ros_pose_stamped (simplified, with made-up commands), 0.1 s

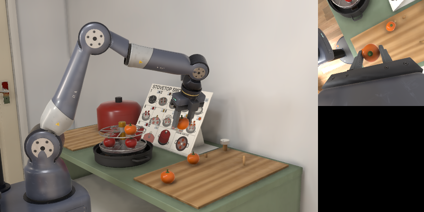R 500 -164 221, 7 41 -91, 99 -15 0, 48. Base. Camera -413 -1142 562, 62 75 -20, 77 -64 -3
pose: {position: {x: 0.5004, y: -0.1638, z: 0.2212}, orientation: {x: -0.740, y: -0.638, z: -0.163, w: 0.138}}
gripper: {position: 0.0478}
base: {forward: 0.0000, left: 0.0000, turn_left: 0.000}

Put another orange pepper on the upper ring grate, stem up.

pose: {position: {x: 0.4996, y: -0.1031, z: 0.2247}, orientation: {x: -0.739, y: -0.638, z: -0.165, w: 0.140}}
gripper: {position: 0.0446}
base: {forward: 0.0000, left: -0.0002, turn_left: 0.000}
